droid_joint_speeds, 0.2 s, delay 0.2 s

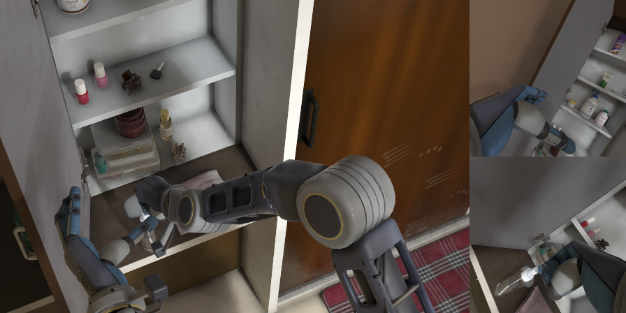R joints -12 46 21 100 28 -17 -39, 767 171 151, 21 12 -97, 85 47 24, 0, tips 17 37 68, 15 38 104, 5 36 63, -8 34 55. L joints 16 -38 -17 139 105 25 -39, 511 232 583, 84 -52 -13, -54 -83 -14, 81, tips 13 10 103, 18 -89 104, 3 -89 105, -11 -90 102. Torso joints 329. Camera -8 227 1404, 55 -16 -82, -27 -96 1

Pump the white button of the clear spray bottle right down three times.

[0.04, 0.12, 0.06, 0.02, -0.10, -0.13, 0.03, 1.00, 0.000, 0.000, 0.000, 0.000, 0.000, 0.000, 0.000, 0.000, 0.000, 0.000, 0.000, 0.000, 0.00, 0.00, 0.00, 0.00, 0.00, 0.00, 0.00, 0.00, 0.000, 0.000, 0.000, 0.000, 0.000, 0.000, 0.000, 0.000, 0.000, 0.000, 0.000, 0.000, 0.000]
